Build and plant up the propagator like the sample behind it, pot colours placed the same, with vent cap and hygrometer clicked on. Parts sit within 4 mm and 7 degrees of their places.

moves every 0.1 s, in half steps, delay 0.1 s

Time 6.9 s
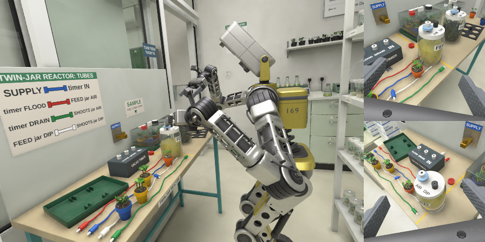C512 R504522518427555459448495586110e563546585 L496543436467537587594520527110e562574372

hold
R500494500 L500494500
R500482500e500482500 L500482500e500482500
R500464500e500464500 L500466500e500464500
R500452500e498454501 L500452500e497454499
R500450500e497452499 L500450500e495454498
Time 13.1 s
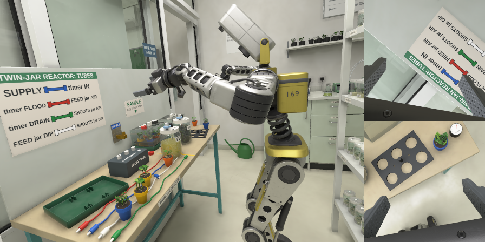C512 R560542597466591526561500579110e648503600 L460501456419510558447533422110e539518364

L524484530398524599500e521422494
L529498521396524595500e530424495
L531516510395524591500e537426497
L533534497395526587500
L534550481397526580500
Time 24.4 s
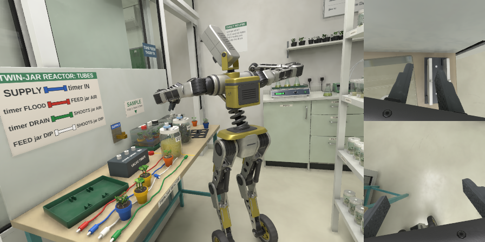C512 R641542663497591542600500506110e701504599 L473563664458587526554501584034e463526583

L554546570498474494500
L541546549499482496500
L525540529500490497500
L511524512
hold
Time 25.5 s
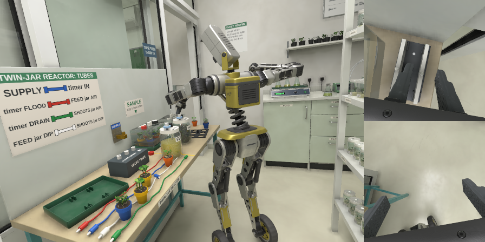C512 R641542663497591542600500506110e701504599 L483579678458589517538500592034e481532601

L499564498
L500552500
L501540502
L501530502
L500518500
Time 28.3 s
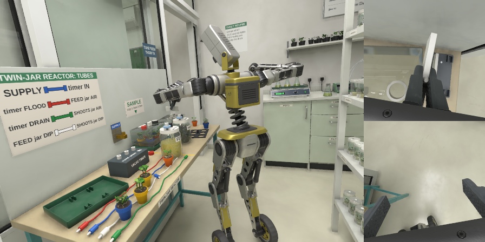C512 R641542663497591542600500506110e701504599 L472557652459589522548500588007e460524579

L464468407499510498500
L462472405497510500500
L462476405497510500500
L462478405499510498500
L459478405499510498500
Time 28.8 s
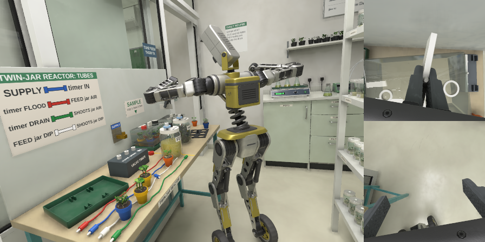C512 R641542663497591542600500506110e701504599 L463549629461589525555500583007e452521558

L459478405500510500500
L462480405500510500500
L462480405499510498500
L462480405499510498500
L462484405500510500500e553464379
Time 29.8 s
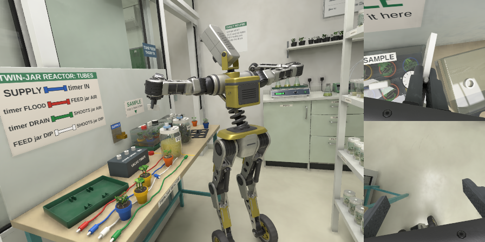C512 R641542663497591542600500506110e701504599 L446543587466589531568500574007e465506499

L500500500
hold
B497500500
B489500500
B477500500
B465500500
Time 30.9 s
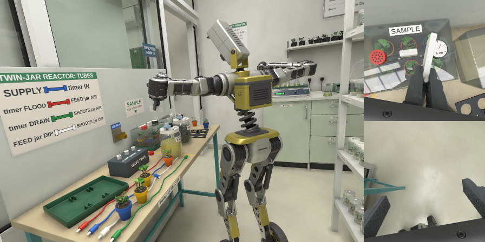C512 R650542638497591542600500506110e710504574 L454543562466589531568501574007e474506474

B436500500
B439500500
B444500500
B451500500
B460500500
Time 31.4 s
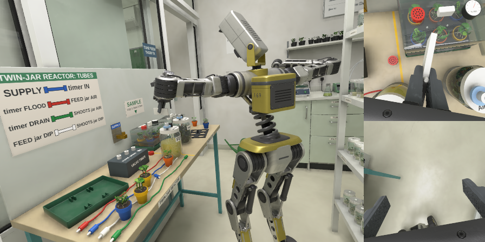C512 R661542606497591542600500506110e721504542 L466543530466589531568500574007e485506442

B470500500
B482500500
B494500502
B500500513
B501500530
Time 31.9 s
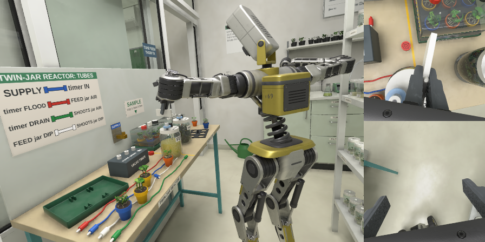C512 R665542593497590542600500507110e725504530 L470543516466589531567500574007e490506427

R497500500 L499500498 B500500544
L499500496 B500500548
B499500540
B499500523
hold
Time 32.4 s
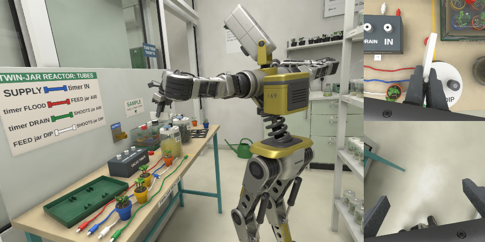C512 R647542601491591541598500522110e716504548 L466543495462589525556500583007e499505411

R504500500 L501498502
R503500501
hold
hold
L498502497
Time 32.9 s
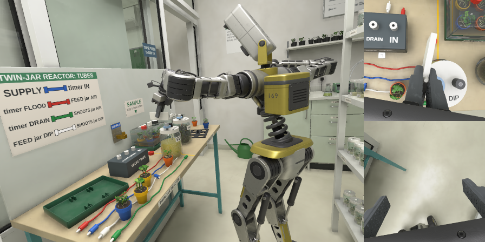C512 R647542601491591541598500522110e716504547 L466543495461589525555501583007e499506411

L482508478
L463516457
L448524436
L437530424
L433532420e542504469
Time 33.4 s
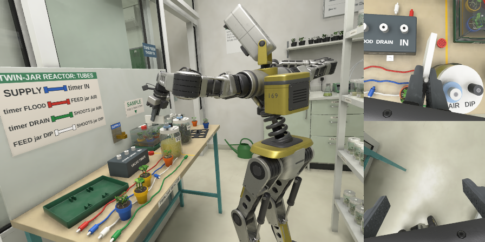C512 R647542601490591541598500522110e716504547 L459547487462589525555500583007e505504406

L432532418
L432532418
L433532417
L433532417
L432532418e499520498
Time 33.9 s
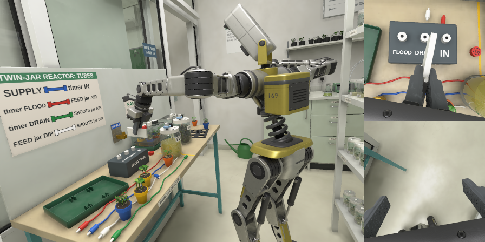C512 R647542601490591541598500522110e716504547 L439556462462589525555500583007e513505400

L432532418
L433532420
L432532418
L432532418
L432532418e461528525
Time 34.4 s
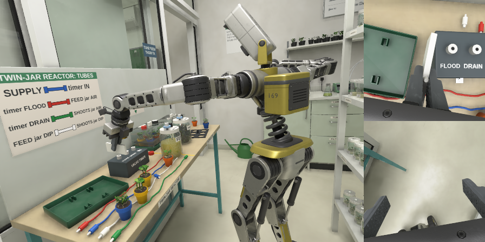C512 R647542601490591541598500522110e716504547 L420565440462589525555500583007e508510403

L434530421
L446526437
L462518455
L481508477
hold
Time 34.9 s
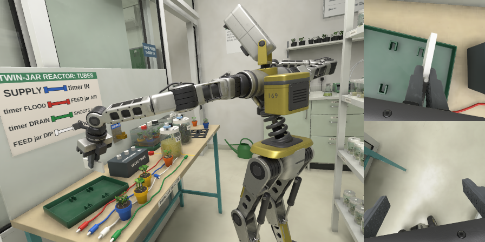C512 R647542601490591541598500522110e716504547 L406572424462589525556500583007e499515410

hold
hold
L500524500
L501552502
L502570503
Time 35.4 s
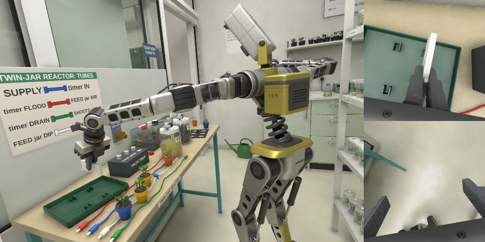C512 R647542601490591541598500522110e716504547 L406576423462589525555501583007e498516411

L501574502
L500564500
L500550500e487524513
L500528500
hold
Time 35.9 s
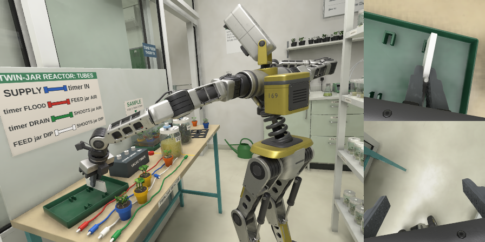C512 R647542601490591541598500522110e716504547 L406592423462589525555501583007e496521414

hold
hold
hold
L502500499502500499500
L503502501
L501506502
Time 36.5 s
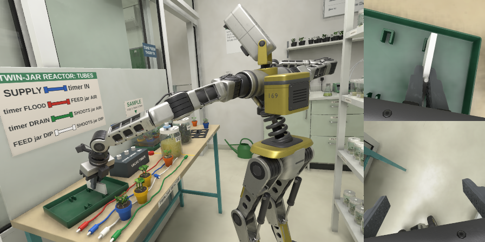C512 R647542601490591541598500522110e716504547 L406593423462589526555500583007e495522415

L500508500
L500510500
L500510500
L500514500
L500518500
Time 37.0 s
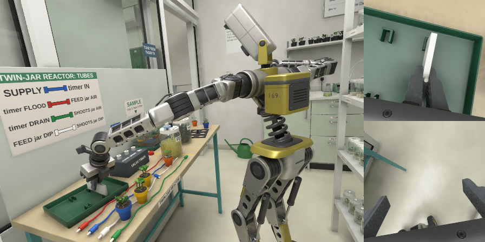C512 R647542601490591541598500522110e716504547 L406594423461589526555500583007e495522415

L500520500
L502522499
L502526499
L502528499498502497500
L502528499
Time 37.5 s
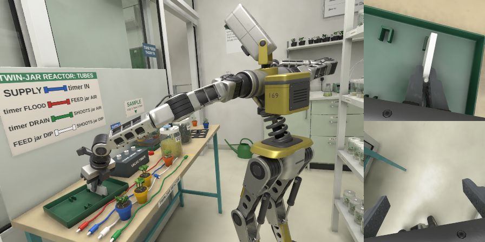C512 R647542601490591541598501522110e716504547 L406596423461588526556500583007e494524416

L503526501
L502530499
L502534499
L497506499500500500500
L500506500
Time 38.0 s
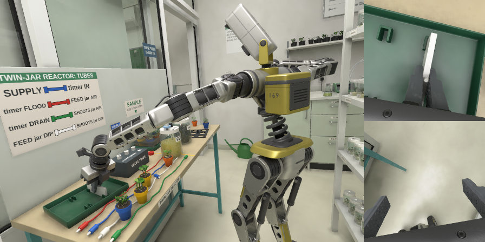C512 R648542601490591541598501522110e716504547 L406596423461589526556500583007e493524418

hold
hold
hold
hold
L500502500
hold
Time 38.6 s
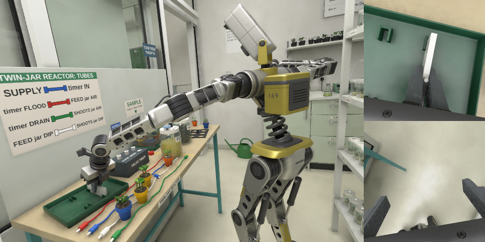C512 R647542601490591541598500522110e716504547 L406596423461589526556500583007e494523416

hold
hold
L498502501500500500519
hold
hold
hold
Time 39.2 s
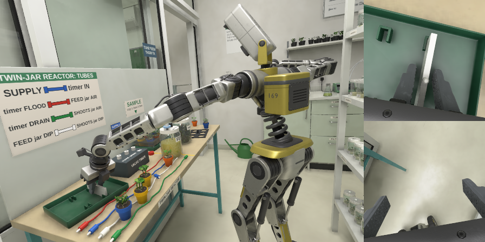C512 R647542601490591541598500522110e716504547 L406597423461589526556500583026e494523416

L502494499
L503472498499500498500
L506448501
L507438515499502498500
L510438531498506497500
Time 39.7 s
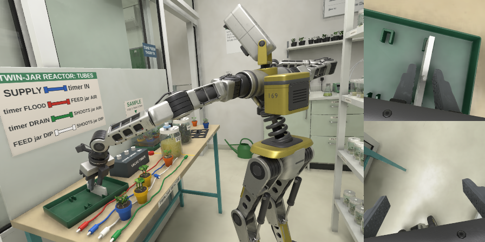C512 R647542601490591541598500522110e716504547 L406589424462589525556500583026e497518413

L520444558497512495500
L532450581496518493500e509480487
L540456593495520492500e506486491
L540462598493522493500
L544470600493522493500
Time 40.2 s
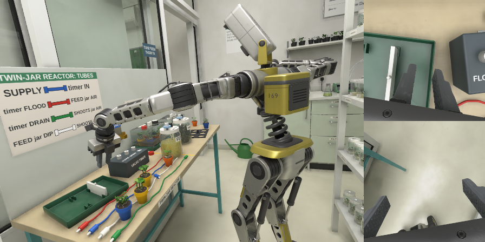C512 R647542601490591541598500522110e716504547 L414575443471592526567500574026e499512410

L549474599492522491500
L552474597492522491500
L554476596493522493500
L555478595491522494500e479502523
L559478593491524494500e475506528
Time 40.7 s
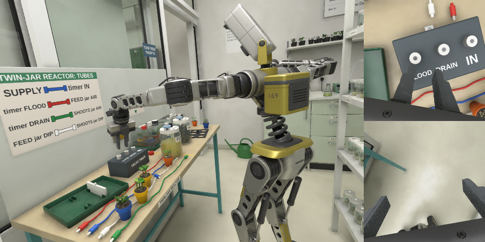C512 R647542601491591541598500522110e716504547 L426568467481595524580500560026e496510413

L560478592491524494500e474506530
L564480590491522494500
L566480589490522495500
L568480585490524495500
L570480584490524495500
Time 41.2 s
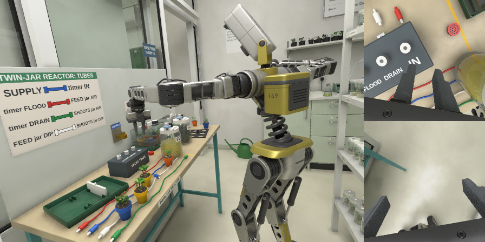C512 R647542601490591541598500522110e716504547 L445562494492598517592501540026e487511425

L573482582490522495500
L575482581490522495500
L575482578491522496500
L577484577489522498500
L575490571489520498500
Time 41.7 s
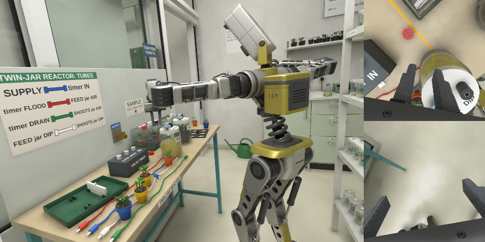C512 R647542601491591541598500522110e716504547 L465557516498600508598501520026e479513444

L559502552492516498500e485500562
L539510535494510499500e491500539
L518510517499506498500e496500517
hold
L500500500
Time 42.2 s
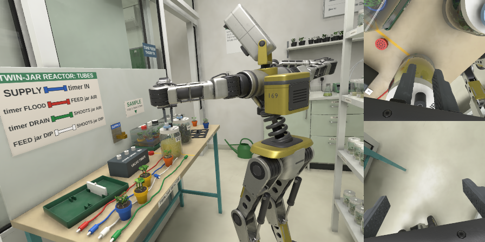C512 R647542601491591541598500522110e716504547 L477557526500600502600500508026e477514454

hold
B501500500
B507500497
B518500493
B531500488
